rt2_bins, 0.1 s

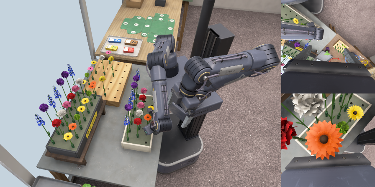R 337 187 873, 11 -53 -84, -97 -23 2, 14. L 300 371 1234, 19 0 -98, 0 100 0, 110. Base. Camera 624 773 1914, -25 -61 -75, -93 37 1

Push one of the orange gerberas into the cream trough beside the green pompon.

0 128 128 128 128 128 128 225 128 128 128 128 128 128 0 128 128 128
